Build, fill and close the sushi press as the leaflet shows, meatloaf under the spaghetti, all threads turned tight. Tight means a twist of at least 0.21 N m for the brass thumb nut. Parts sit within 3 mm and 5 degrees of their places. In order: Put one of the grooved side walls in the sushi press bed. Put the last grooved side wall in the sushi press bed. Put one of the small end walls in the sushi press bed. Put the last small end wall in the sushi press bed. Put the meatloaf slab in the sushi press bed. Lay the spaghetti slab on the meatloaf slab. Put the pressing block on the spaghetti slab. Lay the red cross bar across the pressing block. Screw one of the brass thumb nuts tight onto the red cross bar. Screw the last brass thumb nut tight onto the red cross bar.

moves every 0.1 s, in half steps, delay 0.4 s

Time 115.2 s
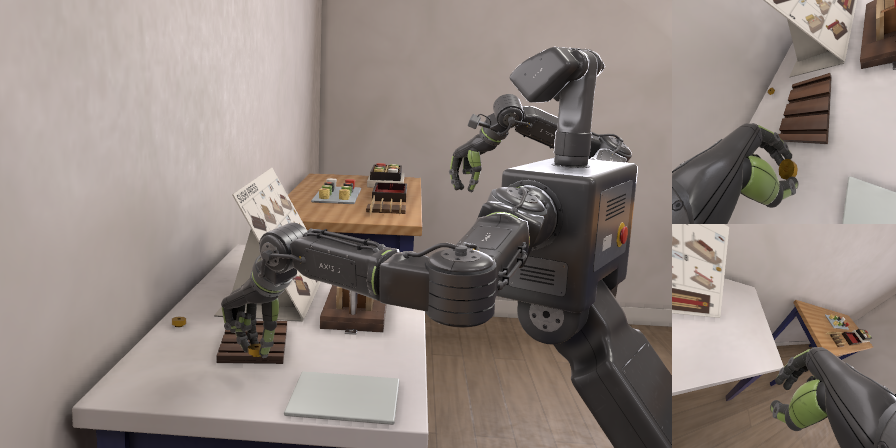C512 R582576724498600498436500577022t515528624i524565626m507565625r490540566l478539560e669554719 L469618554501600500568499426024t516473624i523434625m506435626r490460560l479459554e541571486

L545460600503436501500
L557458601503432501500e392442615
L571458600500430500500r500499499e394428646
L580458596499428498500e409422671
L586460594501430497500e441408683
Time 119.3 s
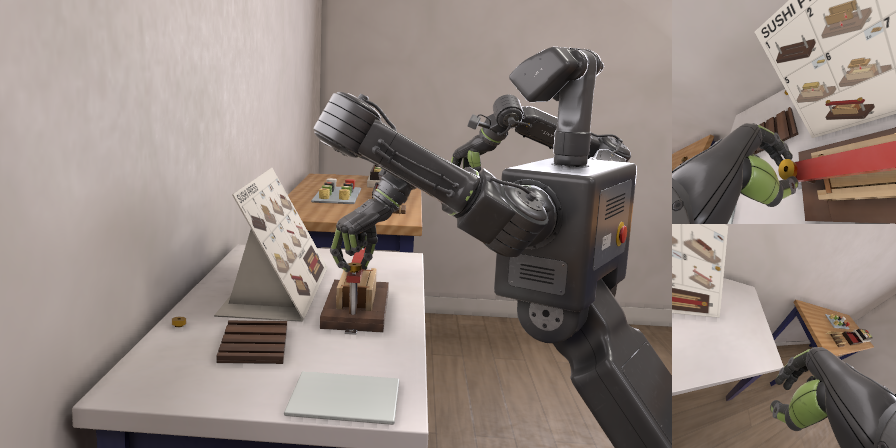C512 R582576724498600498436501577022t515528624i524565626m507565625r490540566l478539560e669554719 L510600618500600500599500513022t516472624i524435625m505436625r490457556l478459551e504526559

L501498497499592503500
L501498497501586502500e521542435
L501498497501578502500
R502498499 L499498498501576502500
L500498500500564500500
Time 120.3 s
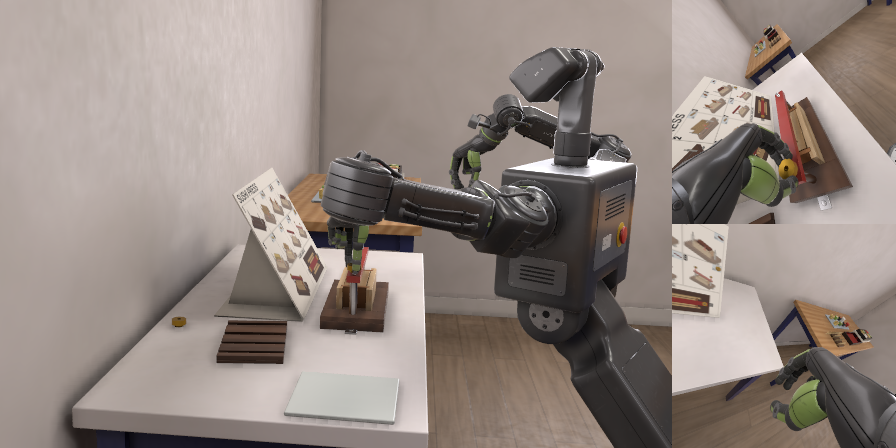C512 R582576724498600498436500577022t515528624i524565626m507565625r490540566l478539560e669554719 L510601618500600501505501400021t516472624i524435625m505436625r490457556l478459551e508546517

L502498503t500498500i500501500m500501500
L501500509t500501500i500498500m500498500
L499500516t500503500i500496500m500496500
L485500520t500504499i500493500m500492500r500501501l500501501
L470500523t499501499r500500503l500501504
L474500533500500500500t497496499m501496500r500502506l500501503
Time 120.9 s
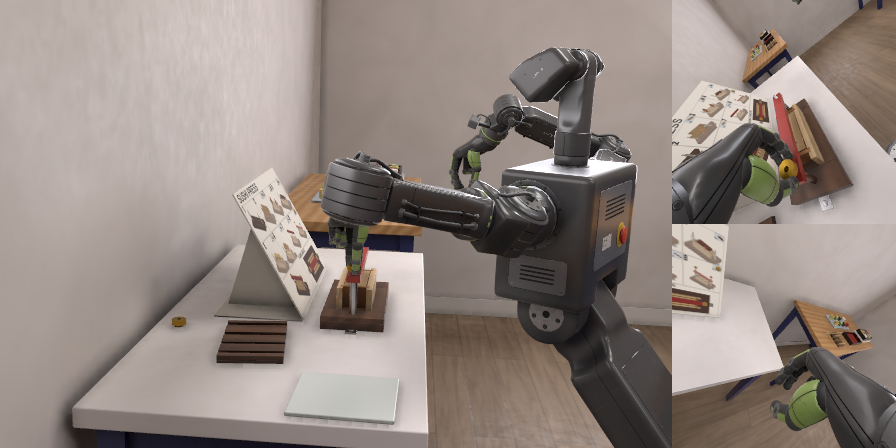C512 R582576724498600498436500577022t515528624i524565626m507565625r490540566l478539560e669554719 L510600618499600501504501400023t516473625i524435625m505436626r490457556l478459551e508546518

L492498542t497492499r500501503l501501506
L515498540t499490499r500503504
L534498528t503490499r500502503l501501504
L545498506t505492499r500501503l500500502
L545500484t506496500r500500502l500500501
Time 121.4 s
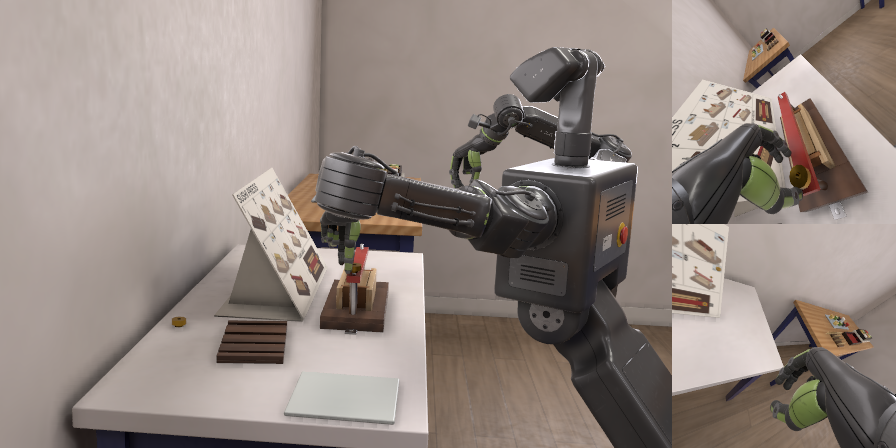C512 R582576724498600498436500577022t515528624i524565626m507565625r490540566l478539560e669554719 L506601623499600501504501400043t515487625i524429625m506428625r490458560l478460554e505544523

L528500466t505500501
L508500458t503502501r500499501
L486500461t500505501r500499501e516512463
L468502471t498507501
L460500491t494508501
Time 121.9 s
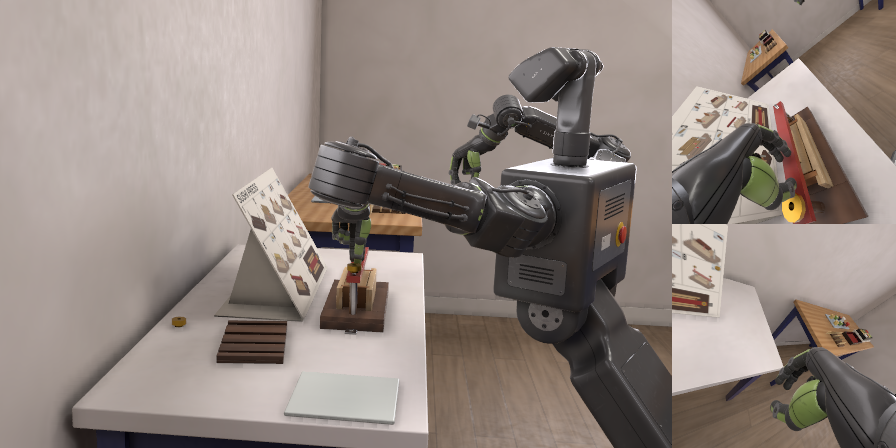C512 R582576725498600498436501577022t515528624i524565626m507565625r490540566l478539560e670554719 L513601628499600501503501400030t514473623i524428625m506428625r490460565l479461559e503542528

L456500511t490507501
L467500530t489500500
L486500543t491494499
L512498543t496491499
L531496532t501490499
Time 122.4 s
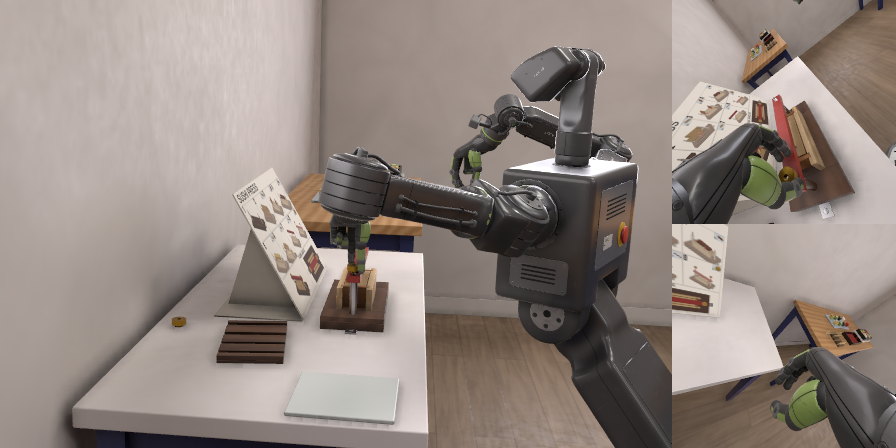C512 R583576724498600498436500577022t515528624i524565626m507565625r490540566l478539560e669554719 L510601621500600501504501400039t523482625i524428625m506428625r490460566l479461559e506545520

L542498508t504492500e501482512
L543498485t507495500
L531500467t508500501
L511502456t508505501
L488502457t505509502
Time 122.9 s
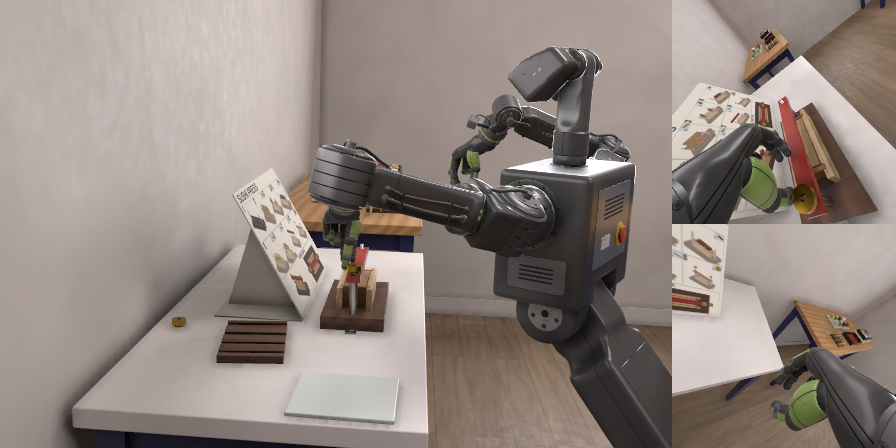C512 R582576724498600498436501577022t515528624i524565626m507565625r490540566l478539560e669554719 L508601629499600501504501400037t506480624i524428625m506428625r490460566l479461559e503542529

L469502468t500511502
L459502489t496511502
L456502511t492508501
L468500531t491501500
L488498542t492495499
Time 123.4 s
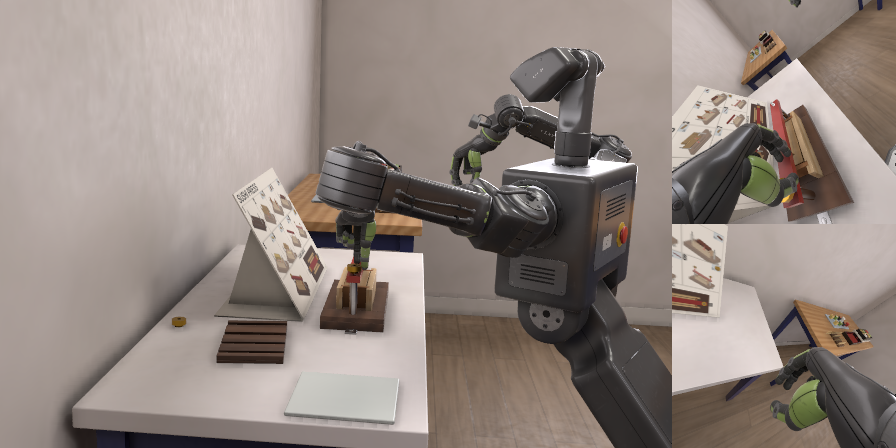C512 R582576724498600498436500577022t515528624i524565626m507565625r490540566l478539560e669554719 L514601622499600501504501400028t521471623i524428625m506428625r490460566l479461559e506544522

L514498541t495491499
L531496532t500489499e491480533
L543498509t505489499e499482513
L546498486t509493500
L532500466t509499500
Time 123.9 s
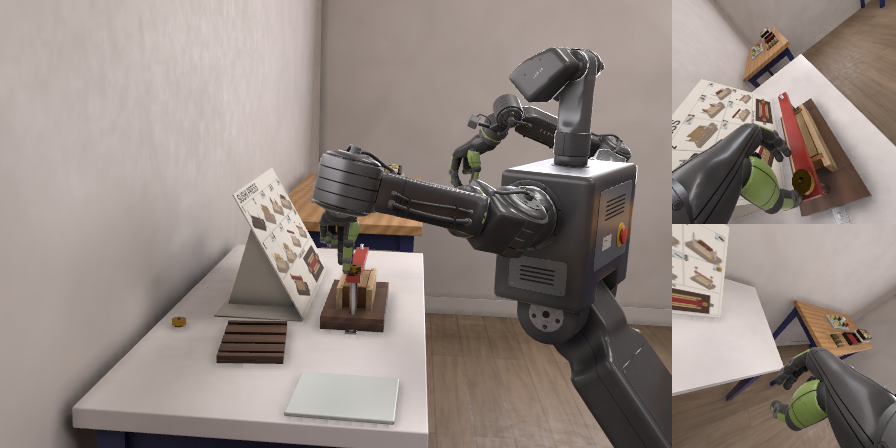C512 R582576724498600498436500577022t515528624i524565626m507565625r490540566l478539560e669554719 L506601625500600501504501400046t512489625i524428625m506428625r490460566l479461559e504544526

L511502456t508504501
L486502459t504508502
L469502468t501510502
L459502489t496511502
L457502512t493507501
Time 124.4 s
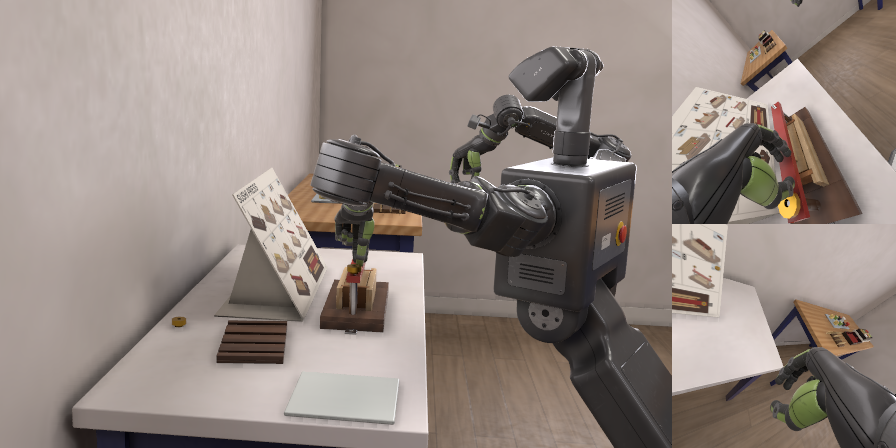C512 R582576725498600498436501577022t515528624i524565626m507565625r490540566l478539560e670554719 L514601626499600501503501400027t514470622i524428625m506428625r490460566l479461559e504541526

L469500533t492501500
L486498543t491495500e484478545
L511498541t494490499
L531496532t500487499
L546498510t504488499
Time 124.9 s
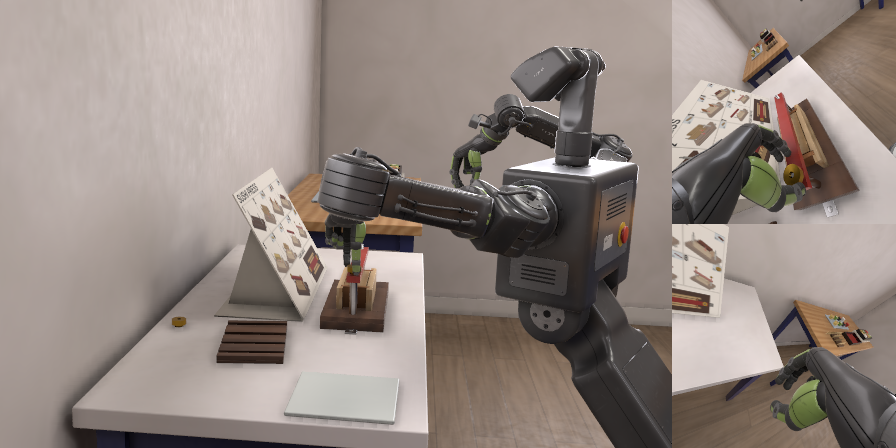C512 R582576724498600498436500577022t515528624i524565626m507565625r490540566l478539560e669554719 L508601621500600501504501400044t521486625i524428625m506428625r490460566l479461559e506545521

L547498487t508492500
L531500467t509499501
L509502457t507504502
L486502459t504506502
L469502468t500509502
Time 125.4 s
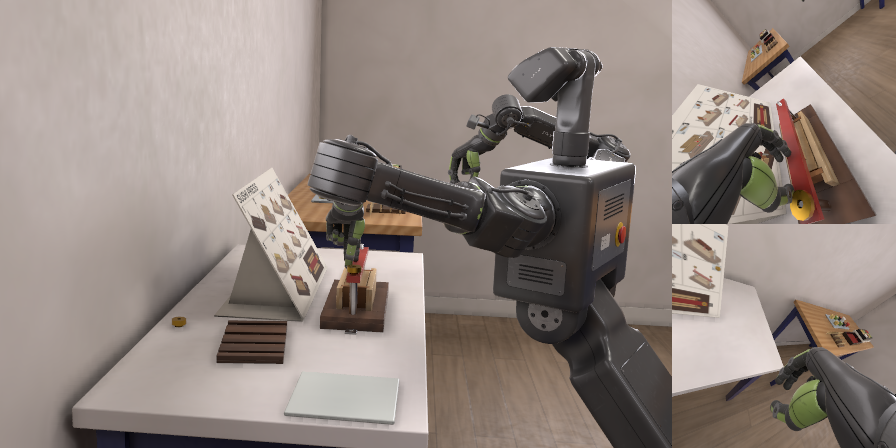C512 R582576725498600498436501577022t515528624i524565626m507565625r490540566l478539560e669554719 L511601629499600501503501400033t508475623i524428625m506428625r490460566l479461559e503541529

L459502489t496510501
L455500512t492508501e495490513
L467500533t491502500e487482533
L486498543t490495499
L511498541t494490499
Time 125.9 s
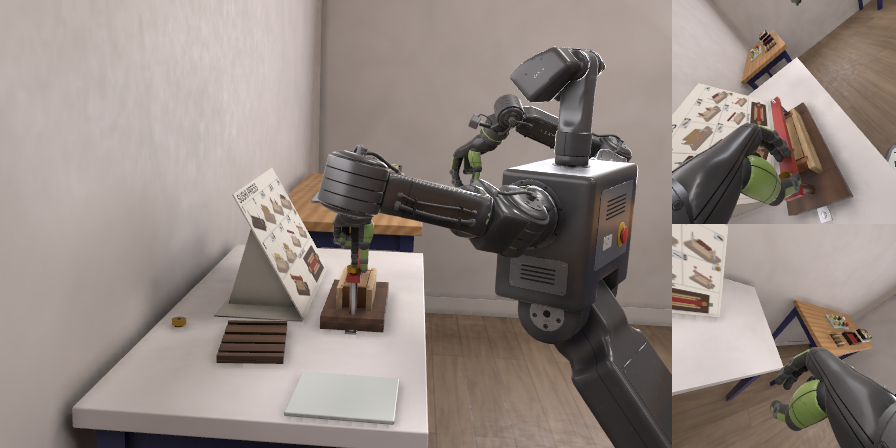C512 R582576724498600498436500577022t515528624i524565626m507565625r490540566l478539560e669554719 L512601621500600501504501400031t524473624i524428625m506428625r490460566l479461559e506545521

L531496532t499487499
L544498511t504489499
L544498487t508493500
L532500466t510499501
L511502456t508504501
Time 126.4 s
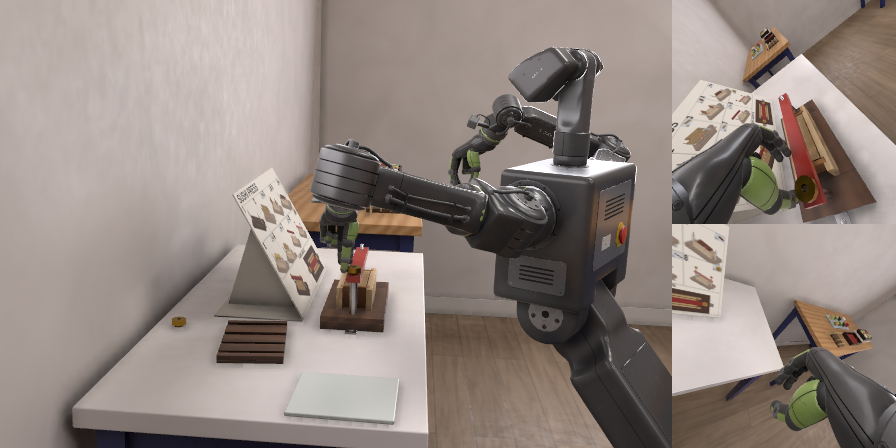C512 R581576724498600498436501577022t515528624i524565626m507565625r490540566l478539560e669554719 L506602627499600501504501400044t508486624i524428625m506428625r490460566l479461559e504542528

L486502459t504508502
L470500467t500509501e513514469
L475500471t496511502e514508474
L486500476t492509501
L497500485t494504500
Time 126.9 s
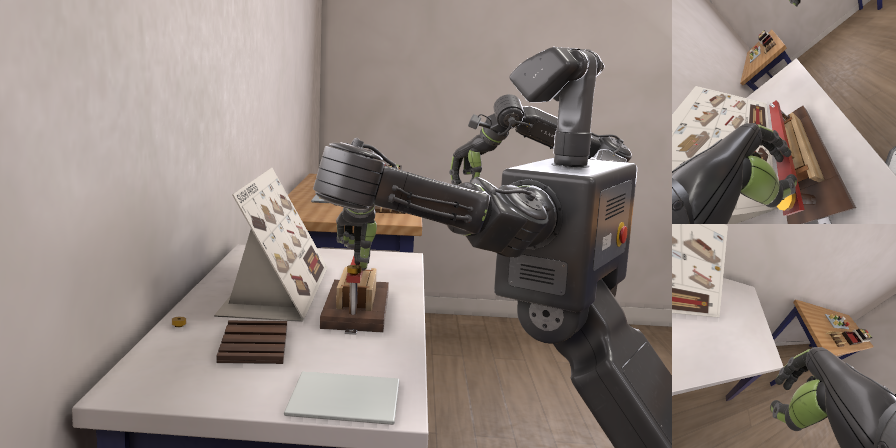C512 R582576724498600498436500577022t515528624i524565626m507565625r490540566l478539560e670554719 L515601624499600501504501400027t518470623i524428625m506428625r490460566l479461559e505543524

Lt497500500
Lt499498500
hold
Lt500498500
hold
